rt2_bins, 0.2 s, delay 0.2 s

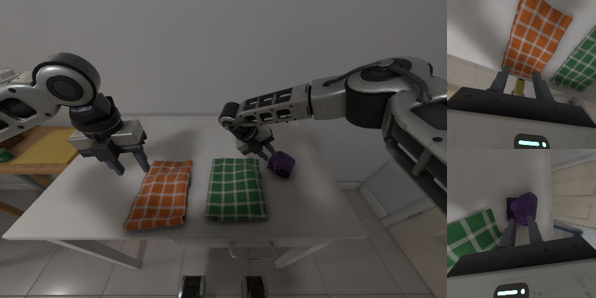R 478 -161 209, -2 -67 -74, -3 -74 67, 24. L 347 223 303, 0 0 -100, 16 -99 0, 49. Base. Head 0 45. Camera 121 0 594, 71 0 -71, 0 -100 0

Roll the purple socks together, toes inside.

0 128 120 130 155 118 114 151 128 128 128 128 128 128 141 128 128 128 128 128
